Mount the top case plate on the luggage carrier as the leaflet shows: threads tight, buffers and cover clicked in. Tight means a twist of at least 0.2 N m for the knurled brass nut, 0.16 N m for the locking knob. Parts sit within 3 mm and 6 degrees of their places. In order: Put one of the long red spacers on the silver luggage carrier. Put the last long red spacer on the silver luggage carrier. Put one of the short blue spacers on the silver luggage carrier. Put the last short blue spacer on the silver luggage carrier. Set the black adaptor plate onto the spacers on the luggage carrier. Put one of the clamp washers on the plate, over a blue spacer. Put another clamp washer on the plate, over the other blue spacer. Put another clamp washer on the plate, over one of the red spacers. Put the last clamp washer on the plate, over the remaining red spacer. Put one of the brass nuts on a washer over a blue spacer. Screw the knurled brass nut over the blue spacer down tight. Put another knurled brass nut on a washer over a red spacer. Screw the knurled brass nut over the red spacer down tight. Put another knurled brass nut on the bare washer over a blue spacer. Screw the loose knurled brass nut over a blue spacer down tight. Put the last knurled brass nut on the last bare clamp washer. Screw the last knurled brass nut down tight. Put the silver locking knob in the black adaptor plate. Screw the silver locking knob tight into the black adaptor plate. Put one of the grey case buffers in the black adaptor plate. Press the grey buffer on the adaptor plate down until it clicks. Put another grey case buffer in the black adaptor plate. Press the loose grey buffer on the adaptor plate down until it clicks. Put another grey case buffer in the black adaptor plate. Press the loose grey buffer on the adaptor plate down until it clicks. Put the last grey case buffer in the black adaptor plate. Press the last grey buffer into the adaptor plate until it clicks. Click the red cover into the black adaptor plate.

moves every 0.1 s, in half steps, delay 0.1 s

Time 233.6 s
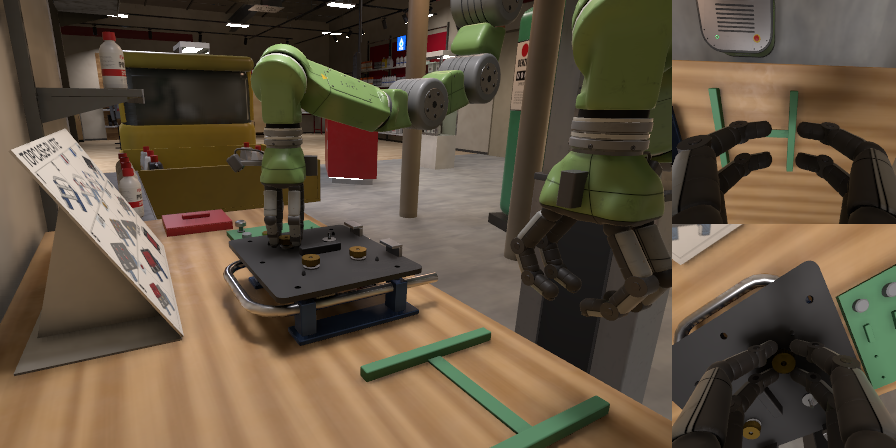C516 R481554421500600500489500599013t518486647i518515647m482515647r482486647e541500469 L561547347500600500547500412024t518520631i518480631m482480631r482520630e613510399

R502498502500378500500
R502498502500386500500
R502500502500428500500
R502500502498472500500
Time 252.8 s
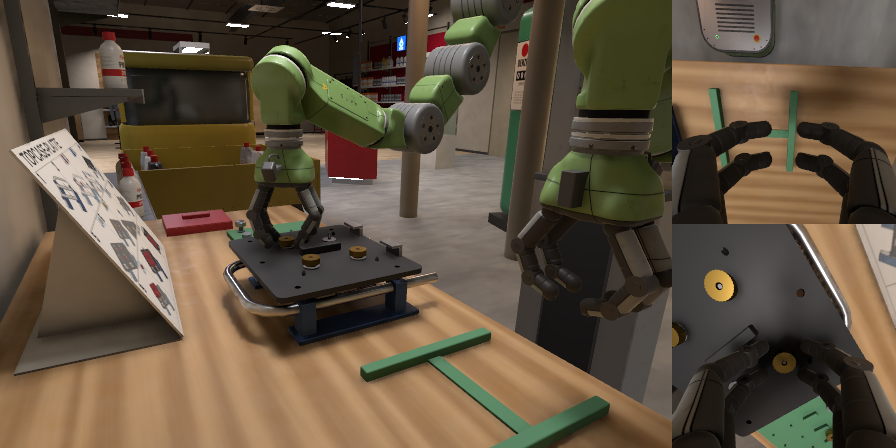C516 R481554421500600500401500514034t519476646i518526647m482523646r482474647e540512467 L561547347500600500547500412024t518520631i518480631m482480631r482520630e613510399

R502484502500480500500
R502480502500450500500
R500484502500414500500r500501500
R500492498500388500500
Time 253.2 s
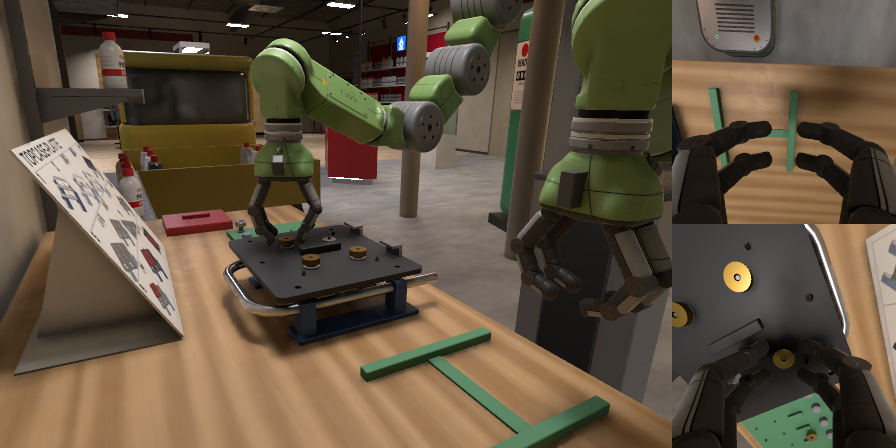C516 R481551421500600500402500479032t519476646i518524647m482523646r482475647e539510467 L561547347500600500547500412024t518520631i518480631m482480631r482520630e613510399

R498496496500380500500
R499496494500378500500
R496496496500378500500
R497498494500378500500
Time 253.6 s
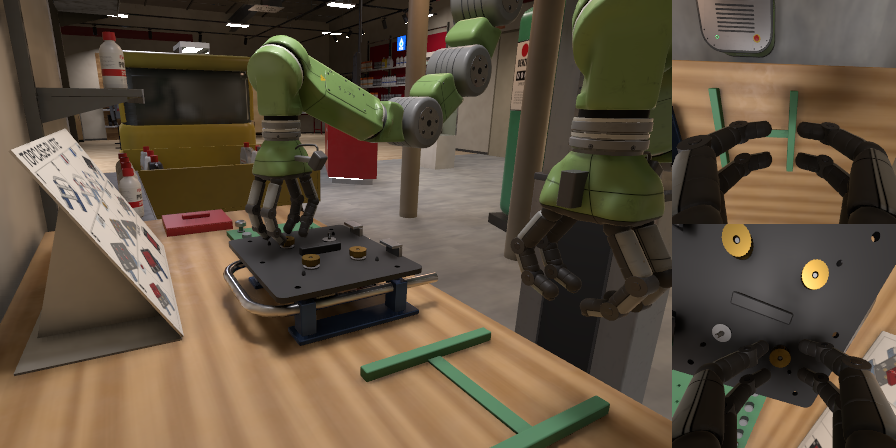C516 R480551420500600500444500417032t519476646i518524647m482523646r482476647e539509466 L561547347500600500547500412024t518520631i518480631m482480631r482520630e613510399

R497498494500380500500
R499498494500380502500
R498500496500378502500
R498502498500378500500
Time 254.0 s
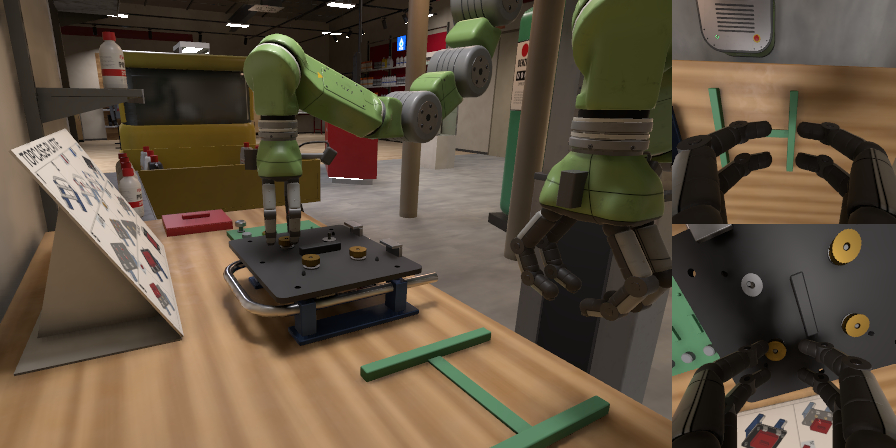C516 R479551418500600500539500408032t519476646i518524647m482523646r482476647e538506465 L561547347500600500547500412024t518520631i518480631m482480631r482520630e613510399

R498502498500378500500
R500508500500404500500
R502518500500450500500
R502518500
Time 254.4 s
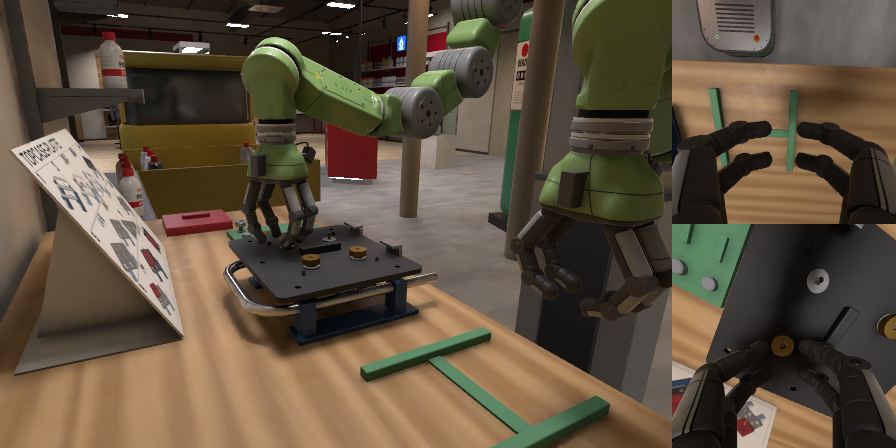C516 R479552417500600500586500450032t519476646i518524647m482523646r482476647e538504465 L561547347500600500547500412024t518520631i518480631m482480631r482520630e613510399

R502510502
hold
hold
hold
Rt500505500i500495500m500495500r500505500
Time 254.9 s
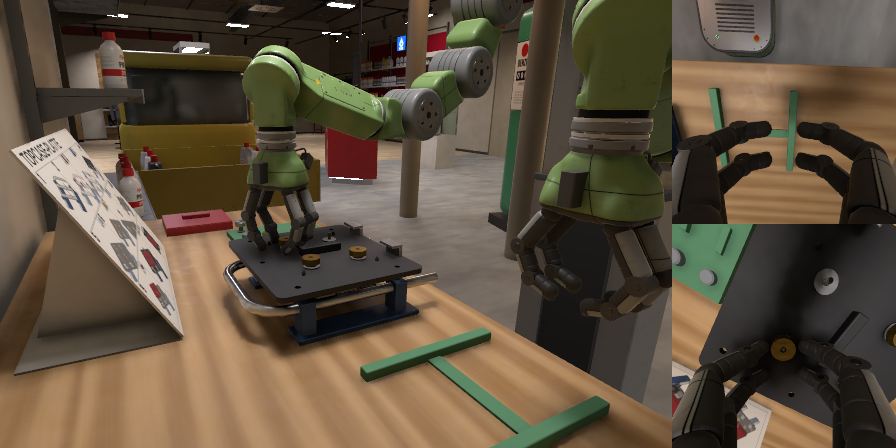C516 R479555417500600500587500451032t519476646i518524647m482523646r482476647e538505465 L561547347500600500547500412024t518520631i518480631m482480631r482520630e613510399

hold
R500498500500502500500t500505500i500495500m500495500r500505500
Rt500502500i500495500m500495500r500505500
R502498502500502502500t500499500i500499500m500495500r500505500
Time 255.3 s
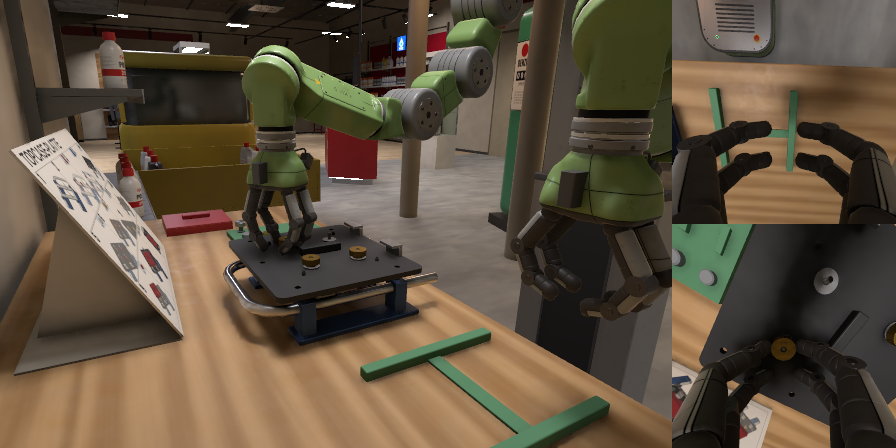C516 R479554417500600500587500451024t519480647i518520647m482518647r482482647e538505465 L561547347500600500547500412024t518520631i518480631m482480631r482520630e613510399

R502498502500502502500m500495500r500505500
R502498502500504500500m500495500r500505500
Rm500495500r500505500
R500498502m500495500r500505500
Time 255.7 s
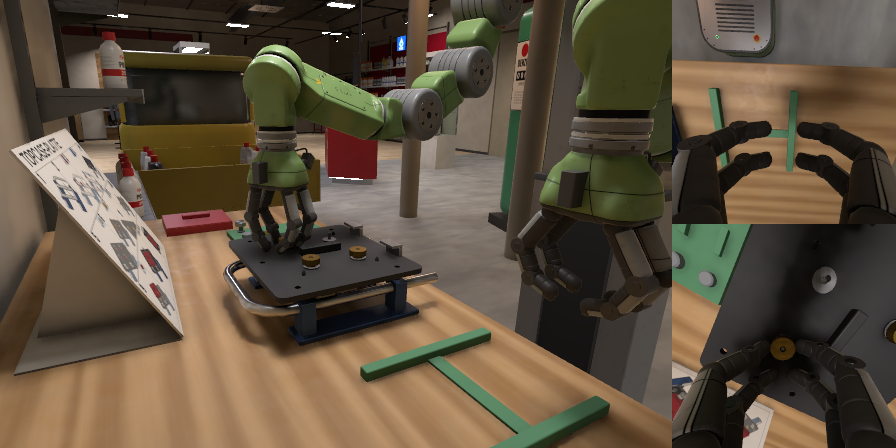C516 R479554417500600500586500449025t519479647i518520647m482512647r482487647e538505465 L561547347500600500547500412024t518520631i518480631m482480631r482520630e613510399

R500498502498502500500t500501500m500495500r500506500
Rm500495500r500506500
R502498504500502500500m500495500r500506500
R502498502500504500500t500508497i500488496m500491495r500509495
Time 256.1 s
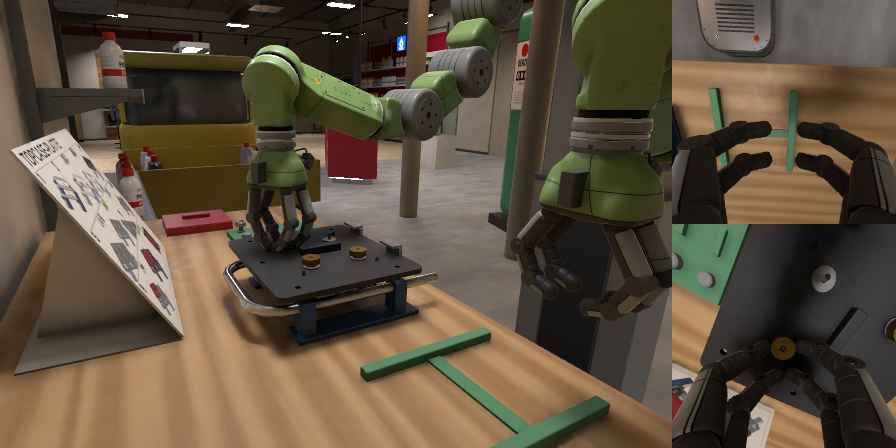C516 R478554417500600500585500448025t519479647i518520647m482508647r482493647e538505465 L561547347500600500547500412024t518520631i518480631m482480631r482520630e613510399

Rt500521491i500470486m500474483r500526483
Rt500532483i500456472m500461468r500539468
Rt500534481i500455469m500459466r500541465
Ri500455469r500541466
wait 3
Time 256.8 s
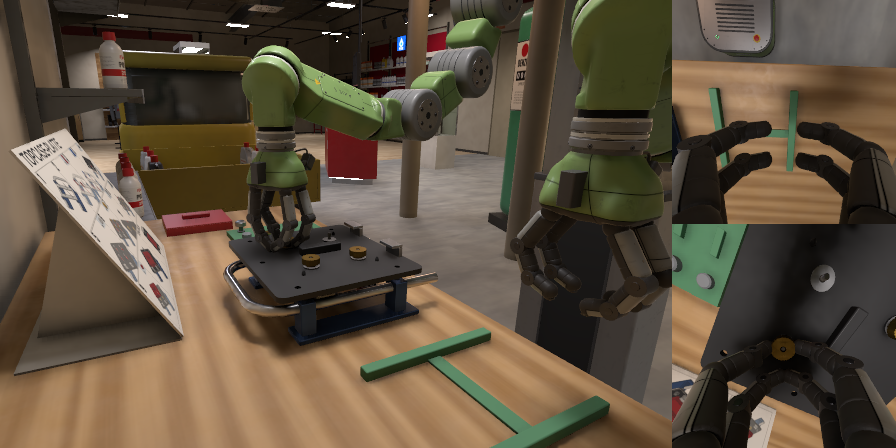C516 R478555417500600500585500447019t519482646i518517646m482505644r482496645e538505465 L561547347500600500547500412024t518520631i518480631m482480631r482520630e613510399

R502496502
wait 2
R500496504500516500500
R498496504500532500500
R497496506500540500500
R497496506500542500500
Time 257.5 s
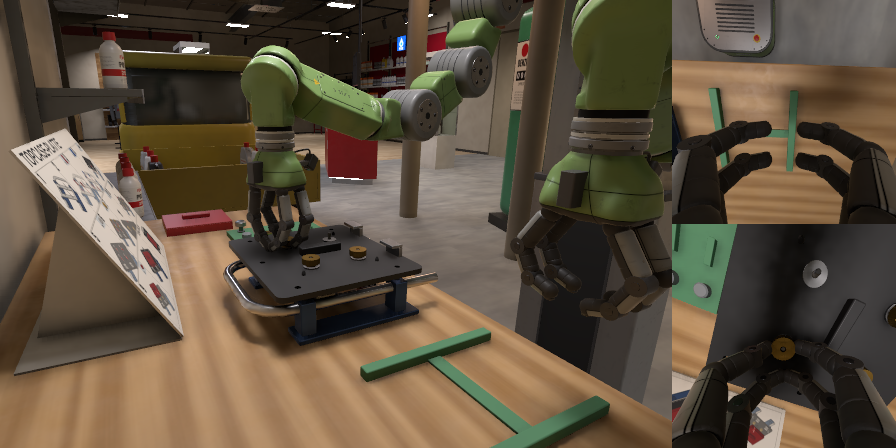C516 R478555418500600500574500432019t518482646i518517646m482505644r482496645e538506465 L561547347500600500547500412024t518520631i518480631m482480631r482520630e613510399

R497496506500542500500
R497496506500538500500
R499496506500528500500
R500496504500516500500
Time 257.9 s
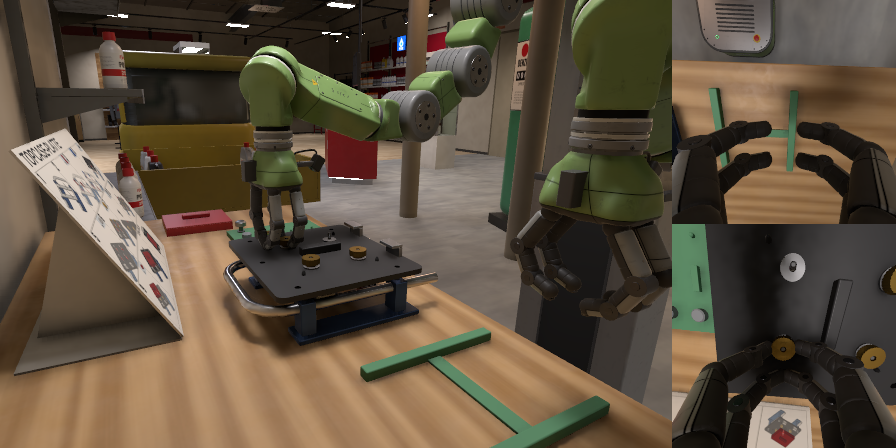C516 R477555419500600499556499417019t518482646i518517646m482505644r482496645e537506466 L561547347500600500547500412024t518520631i518480631m482480631r482520630e613510399

R500496502500508500500
hold
hold
R500496502500512500500
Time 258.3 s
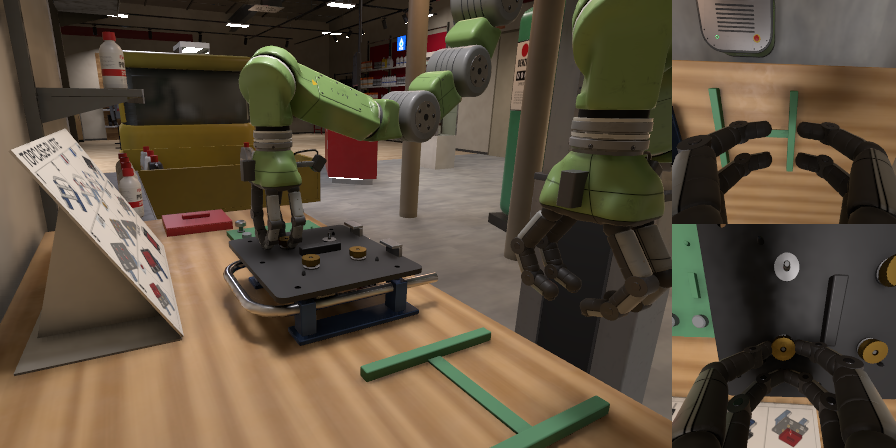C516 R477555419500600499552499414019t518482646i518517646m482505644r482496645e537506466 L561547347500600500547500412024t518520631i518480631m482480631r482520630e613510399

R500496504500522500500
R499496506500528500500
R499496506500528500500
R500496504500522500500
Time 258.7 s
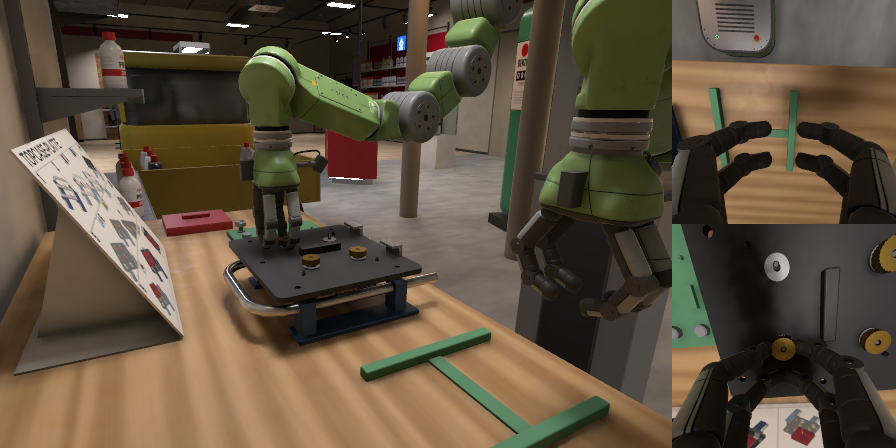C516 R477555419500600499537500407019t517482646i518517646m482505644r482496645e537506466 L561547347500600500547500412024t518520631i518480631m482480631r482520630e613510399

R500496504500514500500
hold
R500496502500504500500
Ri499454469
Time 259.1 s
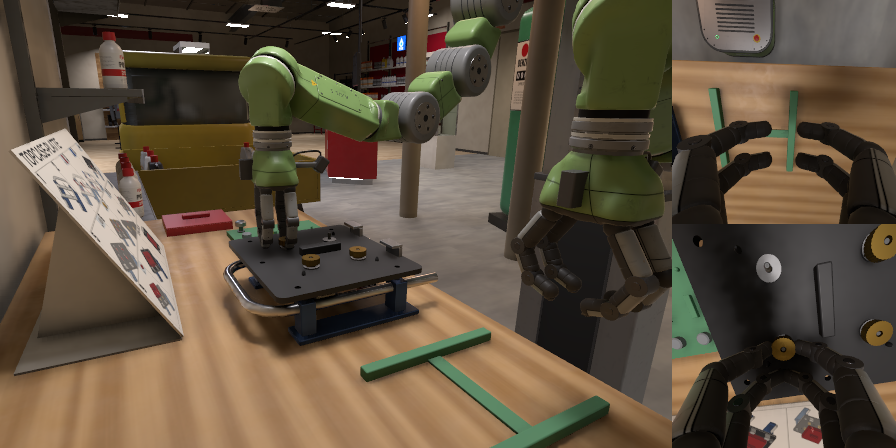C516 R477555420500600500532500405019t517482646i518517646m482505644r482496645e537507466 L561547347500600500547500412024t518520631i518480631m482480631r482520630e613510399

hold
Rt501526487i499463479m500467477r500533477
Rt500509497i500486495m500488494r500513494
Rt500499500i500500501m500500501r500500501
Rt500499500i500501500m500501500r500499500
R502498502t500499499i500501499m500501499r500499499
Rt500498500i500501499m500501499r500499499
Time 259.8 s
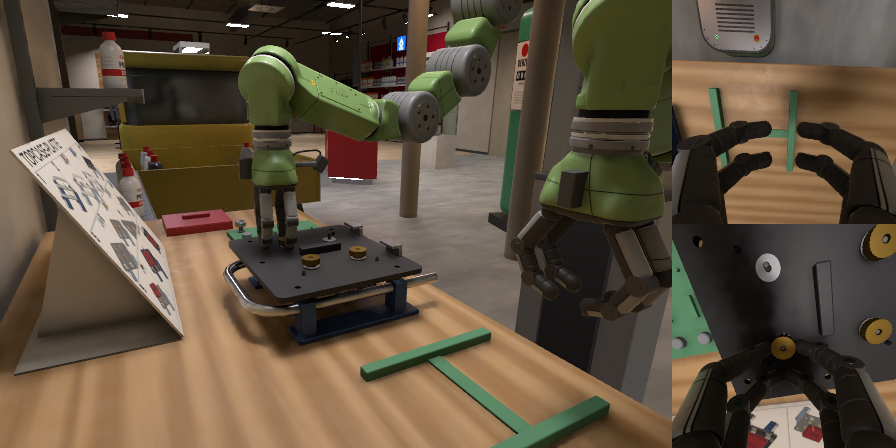C516 R476554420500600500531500405024t517480646i518520647m482507646r482493646e537506466 L561547347500600500547500412024t518520631i518480631m482480631r482520630e613510399

Rt501495500i500504500m500507500r500493500
Rt501493501i500507500m500514501r500486501
Rt501495500i500505500m500514501r500485501
Rt501499500i500501500m500510501
